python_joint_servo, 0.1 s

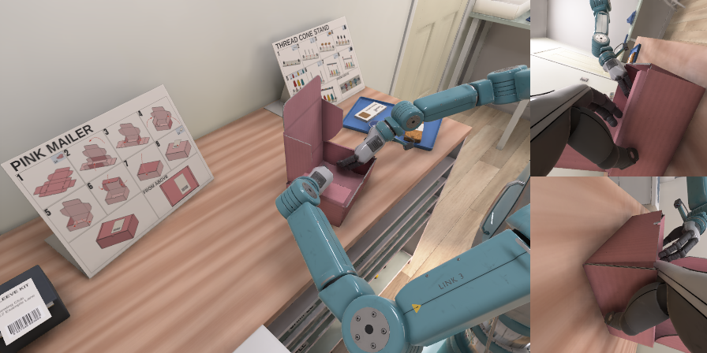R joints 59 38 -80 91 62 -24 -59, 545 -82 22, 66 8 -75, -12 99 -1, 5, tips 14 35 124, 21 55 123, 4 55 124. L joints 33 38 -36 94 93 -47 -85, 520 128 75, 49 -33 -81, 5 93 -35, 50, tips 14 -16 124, 21 -84 125, 5 -78 125. Torso joints 327. Base. Camera 157 703 698, 51 -56 -65, -74 -67 0
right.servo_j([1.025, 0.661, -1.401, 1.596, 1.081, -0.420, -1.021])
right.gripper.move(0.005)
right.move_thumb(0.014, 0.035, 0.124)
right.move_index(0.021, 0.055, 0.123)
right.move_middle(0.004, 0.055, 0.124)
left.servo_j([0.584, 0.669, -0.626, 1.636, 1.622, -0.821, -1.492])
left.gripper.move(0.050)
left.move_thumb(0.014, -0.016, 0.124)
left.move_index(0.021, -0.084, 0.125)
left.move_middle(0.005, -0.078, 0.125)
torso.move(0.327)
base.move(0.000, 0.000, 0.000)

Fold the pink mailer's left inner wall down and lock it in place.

right.servo_j([1.020, 0.655, -1.412, 1.582, 1.098, -0.393, -1.049])
right.gripper.move(0.000)
right.move_thumb(0.019, 0.063, 0.112)
right.move_index(0.020, 0.046, 0.119)
right.move_middle(0.004, 0.049, 0.121)
left.servo_j([0.616, 0.681, -0.719, 1.706, 1.358, -0.779, -1.230])
left.gripper.move(0.032)
left.move_thumb(0.016, -0.022, 0.124)
left.move_index(0.021, -0.081, 0.125)
left.move_middle(0.004, -0.077, 0.125)
